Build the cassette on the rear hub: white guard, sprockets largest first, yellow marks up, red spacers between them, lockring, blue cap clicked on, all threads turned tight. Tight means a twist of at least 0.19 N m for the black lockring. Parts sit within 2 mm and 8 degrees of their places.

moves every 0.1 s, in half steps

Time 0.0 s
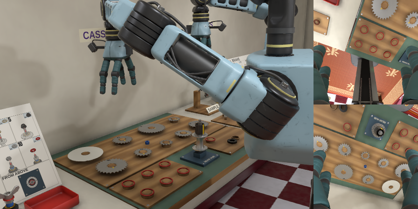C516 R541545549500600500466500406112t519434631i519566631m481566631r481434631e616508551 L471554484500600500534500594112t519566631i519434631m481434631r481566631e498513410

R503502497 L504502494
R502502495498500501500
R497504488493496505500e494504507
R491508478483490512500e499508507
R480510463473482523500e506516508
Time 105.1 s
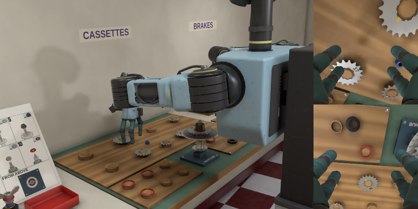C516 R559600567500600500441500420084t519450631i519550631m481549631r481450632e635548585 L470623556500600500528500596071t519544631i519457631m481457631r481543631e480558477

B542488500
B543488499
L506498493 B539489499
L506496489 B530492500
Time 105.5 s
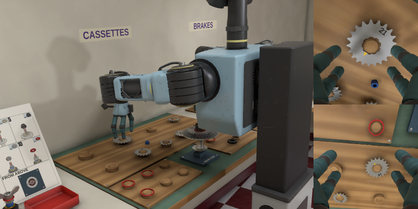C516 R549601584500600500441500420084t519450631i519550631m481549631r481450632e626548600 L460624573500600499528501596071t519544631i519457631m481457631r481543631e470558493

B518495500
hold
hold
hold
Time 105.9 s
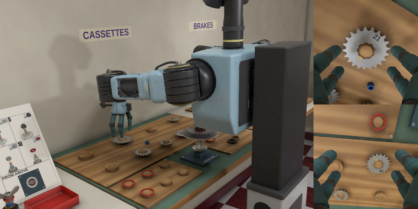C516 R548600585500600500441500420084t519450631i519550631m481549631r481450632e624548604 L459623574500600500528500596071t519544631i519457631m481457631r481543631e467558496

hold
hold
hold
hold
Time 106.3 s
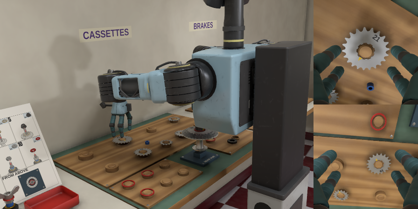C516 R547600586500600500441500420084t519450631i519550631m481549631r481450632e624548604 L458624575500600500528500596071t519544631i519457631m481457631r481543631e467558497

hold
R502500495 L504512489
L502528490
L503538492
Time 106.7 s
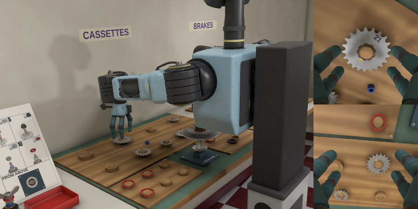C516 R548600586500600500441500420084t519450631i519550631m481549631r481450632e624548604 L459626575500600500528500596071t519544631i519457631m481457631r481543631e467559497

L501536493
L503526492
L503516492
hold
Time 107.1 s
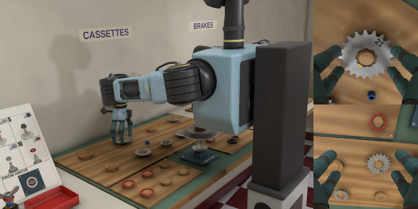C516 R548600586500600500441500420084t519450631i519550631m481549631r481450632e624548604 L459630575500600500528500596071t519544631i519457631m481457631r481543631e468561497

hold
hold
Lt500488500i500512500m500512500r500488500
hold
Lt500499500i500502500m500502500r500499500
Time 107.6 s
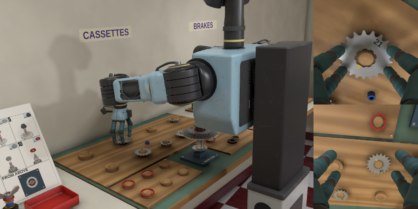C516 R548600586500600500441500420084t519450631i519550631m481549631r481450632e624548604 L459630575500600500528500596060t519538631i519462631m481462631r481538631e468561497

Lt500497499i500507499m500507499r500495499
Lt500493499i500512499m500512499r500489499
Lt500490499i500515498m500515498r500485498
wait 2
L503498492
L503494492
L503486492
L505476491
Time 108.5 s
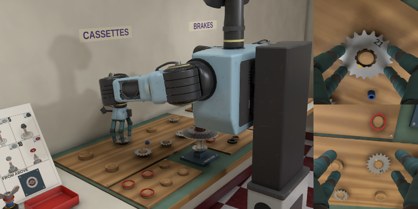C516 R548600586500600500441500420084t519450631i519550631m481549631r481450632e624549604 L459629575500600500528500596060t519538631i519463631m481463631r481538631e468561497

L517460484
L535444476
L565432464502496499500
L591428453500494500500
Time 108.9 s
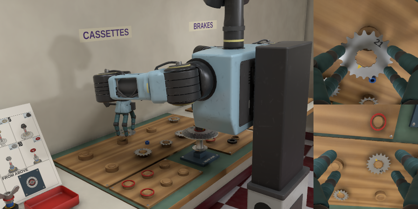C516 R548600586500600500441500420084t519450631i519550631m481549631r481450632e624548604 L465620572500600501527499596060t519538631i519463631m481463631r481538631e465557493

L608430443500492500500
L617434439500492500500
L620436435499492498500
L622440435499492498500
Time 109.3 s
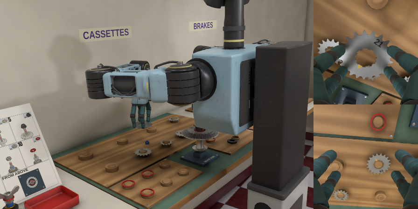C516 R548600586500600500441500420084t519450631i519550631m481549631r481450632e624548604 L484609562499600501523499597060t519538631i519463631m481463631r481538631e460553487

L624442434497490499500
L624444434497490499500
L627446435497490499500
L628450432497492499500
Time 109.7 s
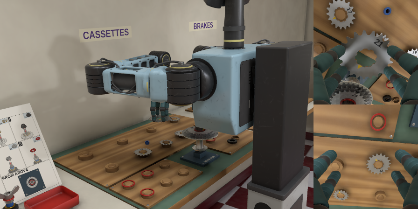C516 R548600586500600500441500420084t519450631i519550631m481549631r481450632e624549604 L503599552499600501517499599060t519538631i519463631m481463631r481538631e460549488

L630456433499492498500
L630460432499492498500
L632468433498492496500
L628478432497492497500
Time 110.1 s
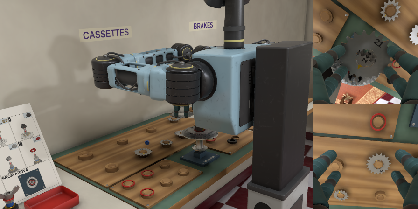C516 R548600586500600500441500420084t519450631i519550631m481549631r481450632e623548604 L524593541499600501512499599060t519538631i519463631m481463631r481538631e464545493

L608500443
L583520456
L549540472
L524546485
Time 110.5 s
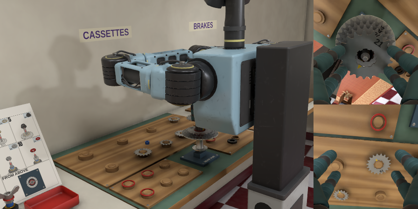C516 R548600586500600500441500420084t519450631i519550631m481549631r481450632e623548604 L537596535499600500511500599060t519538631i519463631m481463631r481538631e470545500

L509536492
hold
L503508497502500499500
hold
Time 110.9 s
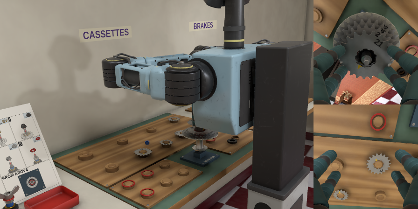C516 R548600586500600500441500420084t519450631i519550631m481549631r481450632e623548604 L538600534500600500511500599060t519538631i519463631m481463631r481538631e471547501

L501502497
hold
L502504495
L503506497500502500500
L505508496
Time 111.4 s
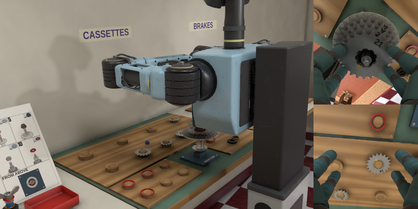C516 R548600586500600500441500420084t519450631i519550631m481549631r481450632e623548604 L538600534500600500511500599060t519538631i519463631m481463631r481538631e470547501

L503508497
L503506497
L503504497
L505502496
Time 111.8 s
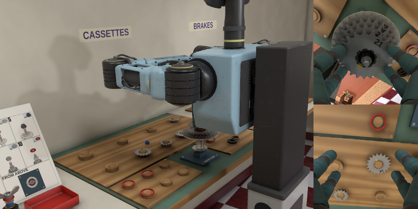C516 R548600586500600500441500420084t519450631i519550631m481549631r481450632e623548604 L538601534500600500512500599060t519538631i519463631m481463631r481538631e471548501

L504502498
L503502501
L500502500
L497502499
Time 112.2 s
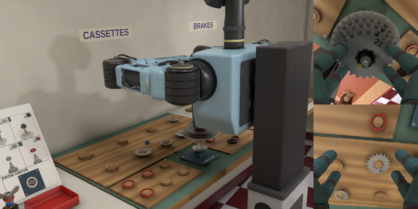C516 R548600586500600500441500420084t519450631i519550631m481549631r481450632e623548604 L538601535500600500512500599060t519538631i519463631m481462631r481537631e471548501

L496502495
L497502493
L501502491
L501504493
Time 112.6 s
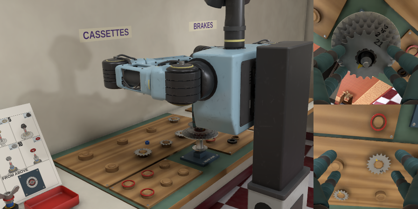C516 R548600586500600500441500420084t519450631i519550631m481549631r481450632e623548604 L538601534500600500512500599060t519538631i519463631m481463631r481538631e470548501

L502506495
L503506497
hold
hold
L501502497
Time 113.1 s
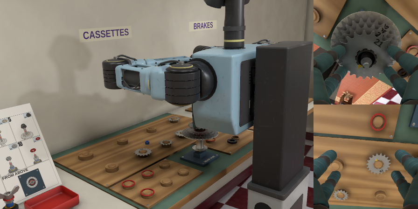C516 R548600586500600500441500420084t519450631i519550631m481549631r481450632e623548604 L538602534500600500512500599060t519538631i519463631m481463631r481537631e471548501

hold
hold
L501516497
L500530496r500486498
L502528495t500493500i500510499m500510499r500490499
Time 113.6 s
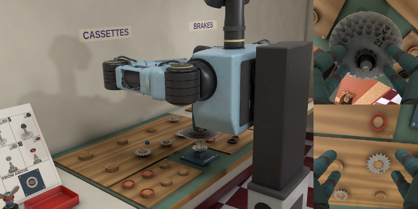C516 R548600586500600500441500420084t519450631i519550631m481549631r481450632e623548604 L538605534500600500512500599060t519538631i519463631m481463631r481538631e471549501

Lt500499500i500502500m500502500r500498500
Lt500504500i500496500m500496500r500504500
Li500495500m500495500r500505500
L501502497t500504500r500505500
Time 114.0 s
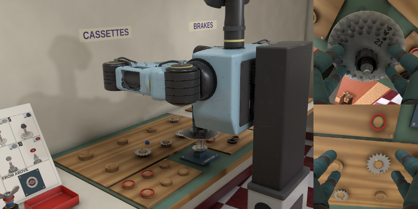C516 R548600586500600500441500420084t519450631i519550631m481549631r481450632e623548604 L538606534500600500512500599066t519541631i519460631m481460631r481541631e471550501

L501502497
Lr500501500
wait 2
L501498497t500502500i500498500m500498500r500502500
L501496497
L501494497
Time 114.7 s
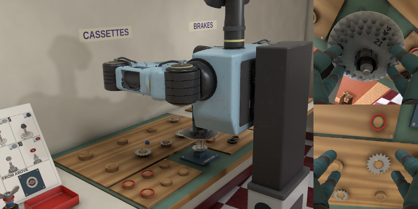C516 R548600586500600500441500420084t519450631i519550631m481549631r481450632e623548604 L538606534500600500512500599071t519544631i519457631m481457631r481543631e471550501

hold
hold
hold
hold
R503494497e483494507 L500494496e492496492
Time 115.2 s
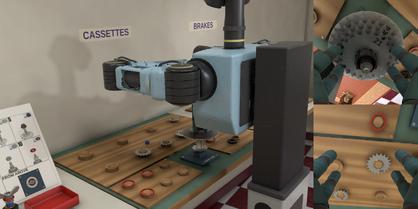C516 R548600586500600500441500420084t519450631i519550631m481549631r481450632e623548604 L538605534500600500512500599072t519544631i519456631m481456631r481544631e471549501

R503482497e483482507 L500482496e492484492
R500464496e483466507 L503466497e492466492
R500450496e482450508 L503450497e493452494
R500436496e482440508 L503436497e493442494
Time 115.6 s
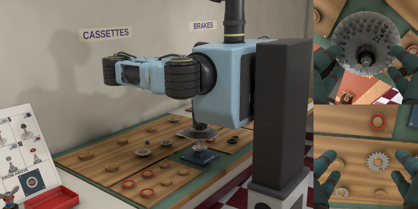C516 R548595586500600500441500420084t519450631i519550631m481549631r481450632e623544604 L538600534500600500512500599072t519544631i519456631m481456631r481544631e471544501

R501424497e483436507 L501426497e492436492
R501428497e483438507 L500430496e492438492
R503434497e483440507 L501436497e492442492
R501440497e482442508 L503440497e492444492
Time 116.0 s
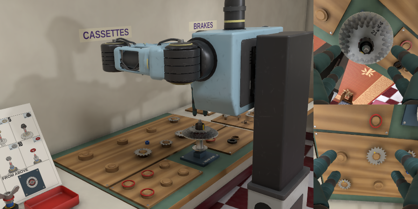C516 R548584586500600500441500420084t519450631i519550631m481549631r481450632e623533604 L538588534500600500512500599072t519544631i519456631m481456631r481544631e471533501

R500440496e482442508 L503440497e492444492
R500442496e482442508 L502442495e492444492
R500442496e482442508 L500444496e492446492
R502442495e483442507 L500442496e492446492
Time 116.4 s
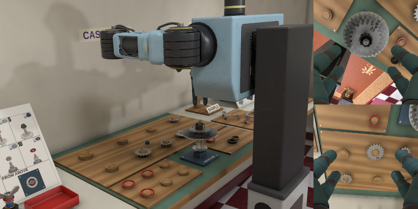C516 R548574586500600500441500420084t519450631i519550631m481549631r481450632e623523604 L538578534500600500512500599072t519544631i519456631m481456631r481544631e471523501

R503446497e483442507 L501446497e492448492
R501456497e483446507 L503456497e492452492
R501472497e483462507 L503472497e491470493
Le492486492
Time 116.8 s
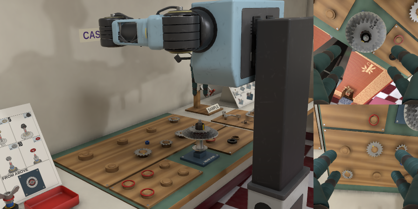C516 R548566586500600500441500420084t519450631i519550631m481549631r481450632e624514604 L538570534500600500512500599072t519544631i519456631m481456631r481544631e471515501

hold
hold
hold
hold
R489510496500494500500t500506500i500495500m500495500r500504500 L484506483t500494500i500506500m500506500r500495500
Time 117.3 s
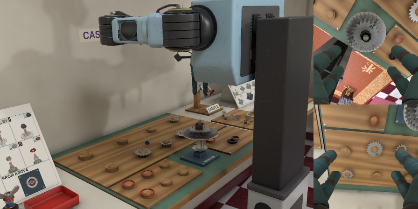C516 R548565586500600500441500420084t519450631i519550631m481549631r481450632e624513604 L538570534500600500512500599072t519544631i519456631m481456631r481544631e471514501

R480526498500486500500t500510500i500490500r500510500 L464514467t500488500i500512500m500512500r500489500
R465558500500476500500t500505500i500490500m500495500 L439538450t500488500i500512500m500512500r500488500
R456586499500470500500t500505500i500496500m500495500r500503500 L420560436t500488500i500512500m500512500r500488500
R452606499500464500500i500497500m500495500r500503500 L414578430t500488500i500512500m500512500r500488500
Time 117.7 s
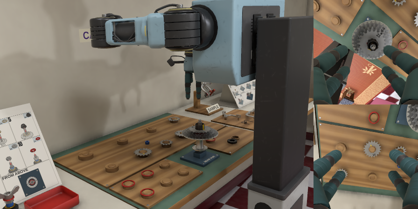C516 R543573586500600500450500414067t519458631i519542631m481544631r481459632e618515606 L530575528500600501511499599048t519531631i519468631m481468631r481533631e463516492

R452614501501460502500t500501500m500498500r500501500 L410586427t500495500i500505500m500505500r500495500
R454618500503460501500t500504500i500492500m500493500r500508499 L413588429498500501500t500496499i500507499m500507499r500493499
R455620502503460501500t500502500i500498500m500497500r500501500 L415590428t500496500i500505500m500505500r500495500
R457622501501464502500t500506499i500493499m500492499r500506499e421546503 L415592428t500497499i500504499m500504499r500495499
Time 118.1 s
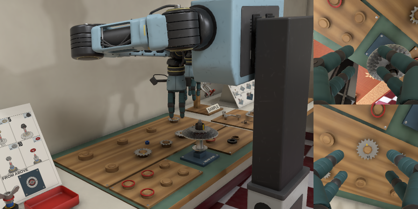C516 R535592587501600500470500405059t519461631i519537631m481539631r481462631e608522608 L514589517501600500512499599032t519524631i519476631m481476631r481525631e454522473

R457622501501466502500t500499500i500502500m500501500r500498500e424544500 L415594428t500494499i500508498m500508498r500491498
R461622501502472504500i500503500e426546495 L415596430t500499500i500502500m500502500r500497500
R468620501502480504500 L416598431t500497500i500506499m500506499r500494499
R478606499 L422602435t500501501i500498501m500498501r500502501
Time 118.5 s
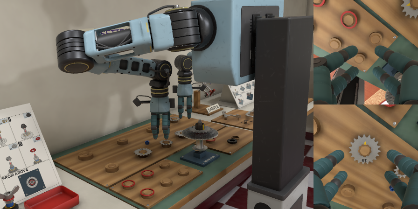C516 R528612588501600499486500401061t519461631i519539631m481539631r481461631e598529607 L500605506501600500512500599023t519520630i519481630m481481630r481519630e451526452

R488584498501494502500 L429606441
R497554499 L447600453e508518464
L464586467
L481556482
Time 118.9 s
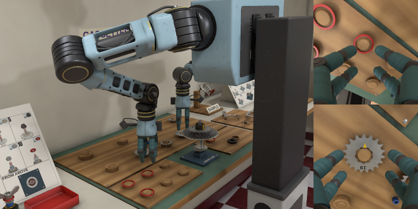C516 R526623588500600500489500401062t519461631i519540631m481539631r481461631e594534606 L489621499501600500512500599025t519521631i519479631m481479631r481521631e453529442

L494530492
hold
hold
hold
hold
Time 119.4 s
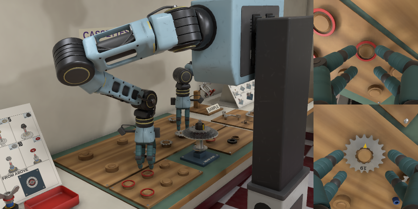C516 R526623588500600500489500401062t519461631i519540631m481539631r481461631e594534606 L488625498500600500511500599025t519521631i519479631m481479631r481521631e453530442

hold
hold
L505502496
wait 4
L504516498
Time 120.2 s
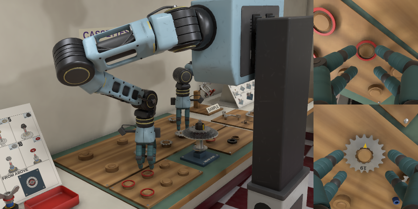C516 R526623588500600500489500401062t519461631i519540631m481539631r481461631e594534606 L489625498500600500511500599025t519521631i519479631m481479631r481521631e453531442

L504528498
L503538497
L501536497
L503528497
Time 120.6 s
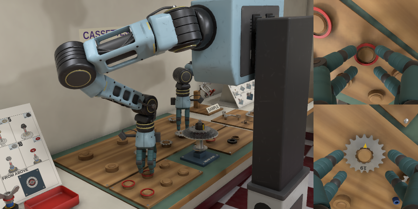C516 R526623588500600500489500401063t519461631i519540631m481539631r481461631e594534606 L489630498500600500511500599025t519521631i519479631m481479631r481521631e453533443

L503518497
hold
hold
hold
Lt500495500i500505500m500505500r500495500
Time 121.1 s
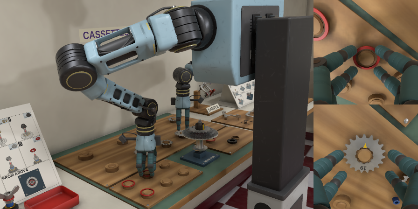C516 R526623588500600500489500401063t519461631i519540631m481539631r481461631e594534606 L489632498500600500511500599025t519521631i519479631m481479631r481521631e454534444

Li500509500m500510500
Lt500495500i500504500m500504500r500495500
Lt500495500i500504500m500505500r500495500
Lt500495500i500504500m500503500r500495500
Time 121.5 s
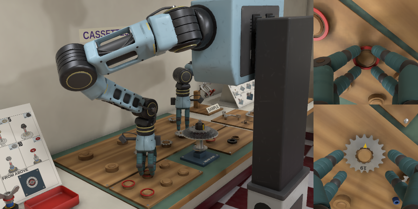C516 R526623588500600500489500401063t519461631i519540631m481539631r481461631e594534606 L489632498500600500511500599014t519515631i519485631m481485631r481516631e454534444

Lt500499499i500503499m500503499r500497499
Lt499496498i500508497m500508497r500493497
Lt499493497i500513495m500513495r500488495
Lt499492496i500513494m500514494r500487494
hold
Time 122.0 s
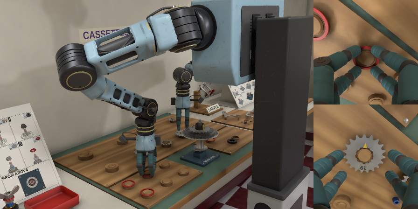C516 R526623588500600500489500401063t519461631i519540631m481539631r481461631e594534606 L489632498500600500511500599014t519515631i519485631m481485631r481515631e454534444

hold
Li500513495r500487495
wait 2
L501500497
L501496497
L503488497
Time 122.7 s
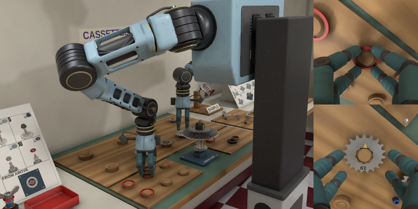C516 R526623588500600500489500401063t519461631i519540631m481539631r481461631e594534606 L489631498500600500511500599014t519515630i519485631m481485631r481515631e454534444

L506478498
L513460505
L527440517
L550424535e489478550
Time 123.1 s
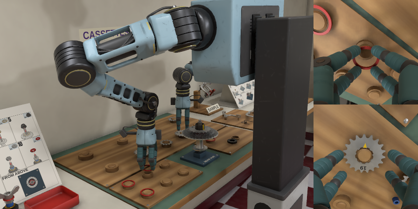C516 R526623588500600500489500401063t519461631i519540631m481539631r481461631e594534606 L490625499500600500511500599014t519515630i519485631m481485631r481515631e453532443

L571416550
L588414563
L596416568
L600418570
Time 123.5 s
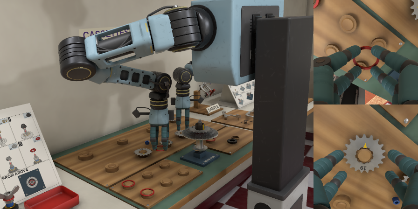C516 R526623588500600500489500401063t519461631i519540631m481539631r481461631e594534606 L502611508500600500511500599014t519515630i519485631m481485631r481515631e452530457

L602422572
L606428574
L608434575e548492632
L610444579
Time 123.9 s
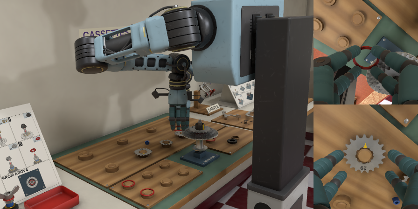C516 R526623588500600500489500401063t519461631i519540631m481539631r481461631e594534606 L519598521500600500512500599014t519515630i519485631m481485631r481515631e458530479

L609456577
L596482566
L575508548
L545534529
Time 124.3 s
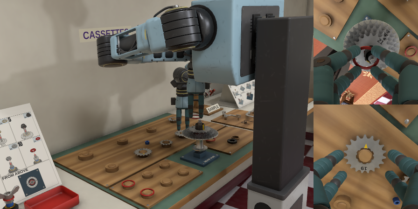C516 R526623588500600500489500401063t519461631i519540631m481539631r481461631e594534606 L535593533499600499511501599014t519515630i519485631m481485631r481515631e470531497

L520546511
L504538500
L501524497
hold
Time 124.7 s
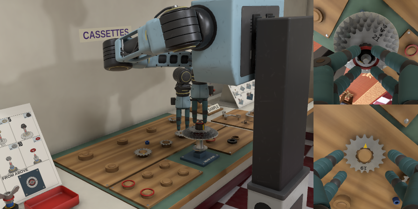C516 R526623588500600500489500401063t519461631i519540631m481539631r481461631e594534606 L538599534500600500511500599014t519515630i519485631m481485631r481515631e473534499

hold
hold
hold
hold
hold
